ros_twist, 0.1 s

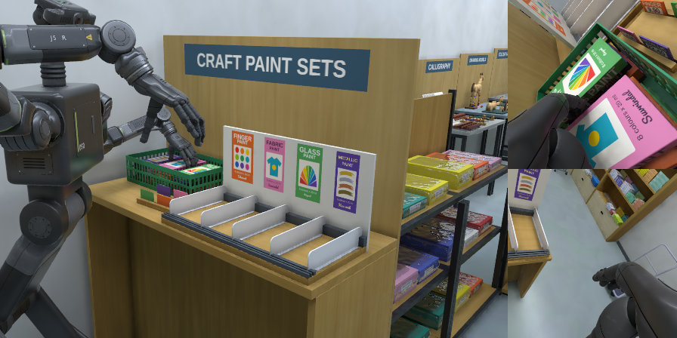R 381 -326 405, 0 0 -100, 100 0 0, 96, tips 15 -12 123, 21 106 124, 4 106 125, -13 107 122, -28 104 102. L 209 641 86, 10 11 -99, -77 64 0, 96, tips 15 16 121, 21 -110 122, 4 -110 124, -12 -111 119, -28 -107 100. Base. Camera 596 -1321 613, -4 96 -26, 100 4 2

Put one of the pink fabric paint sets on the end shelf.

right_twist: {linear: {x: 0.000, y: 0.000, z: 0.000}, angular: {x: 0.00, y: 0.00, z: 0.00}}
right_gripper: {position: 0.096}
right_thumb: {thumb_x: 0.000, thumb_y: 0.000, thumb_z: 0.000}
right_index: {index_x: 0.000, index_y: 0.000, index_z: 0.000}
right_middle: {middle_x: 0.000, middle_y: 0.000, middle_z: 0.000}
right_ring: {ring_x: 0.000, ring_y: 0.000, ring_z: 0.000}
right_little: {little_x: 0.000, little_y: 0.000, little_z: 0.000}
left_twist: {linear: {x: -0.012, y: 0.018, z: -0.001}, angular: {x: 0.00, y: 0.00, z: 0.00}}
left_gripper: {position: 0.096}
left_thumb: {thumb_x: -0.001, thumb_y: -0.056, thumb_z: 0.032}
left_index: {index_x: 0.001, index_y: 0.058, index_z: 0.031}
left_middle: {middle_x: 0.000, middle_y: 0.062, middle_z: 0.020}
left_ring: {ring_x: 0.000, ring_y: 0.057, ring_z: 0.024}
left_little: {little_x: 0.000, little_y: 0.049, little_z: 0.029}
cmd_vel: {linear: {x: 0.000, y: 0.000}, angular: {z: 0.00}}
